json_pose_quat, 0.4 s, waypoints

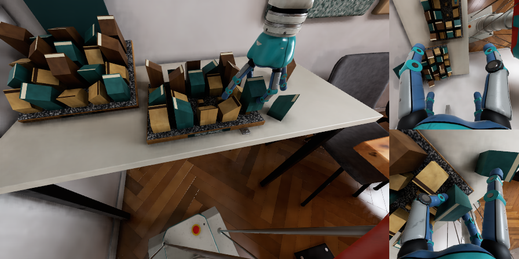R 353 -282 90, 1 -1 -100, -98 18 -1, 38, tips 0 -24 123, 83 0 119, 0 27 123, -79 0 121. L 448 14 516, 0 0 -100, -89 -45 0, 126, tips 0 73 123, 73 0 123, 0 -73 123, -73 0 123. Base. Head -23 50. Camera 147 -30 282, 59 -25 -77, -39 -92 0
{"right": {"position": [0.353, -0.282, 0.090], "rotation": [0.000, -0.639, 0.770, -0.004], "gripper": 0.038, "thumb": [0.000, -0.024, 0.123], "index": [0.083, 0.000, 0.119], "middle": [0.000, 0.027, 0.123], "ring": [-0.079, 0.000, 0.121]}, "left": {"position": [0.448, 0.014, 0.516], "rotation": [0.000, 0.852, -0.524, 0.001], "gripper": 0.126, "thumb": [0.000, 0.073, 0.123], "index": [0.073, 0.000, 0.123], "middle": [0.000, -0.073, 0.123], "ring": [-0.073, 0.000, 0.123]}, "base": [0.000, 0.000, 0.000], "head": [-0.397, 0.871]}

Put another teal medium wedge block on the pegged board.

{"right": {"position": [0.354, -0.282, 0.083], "rotation": [0.000, -0.638, 0.770, -0.004], "gripper": 0.023, "thumb": [0.000, -0.007, 0.115], "index": [0.085, 0.000, 0.117], "middle": [0.000, 0.001, 0.111]}, "left": {"position": [0.448, 0.014, 0.515], "rotation": [0.000, 0.852, -0.523, 0.000]}, "head": [-0.396, 0.870]}
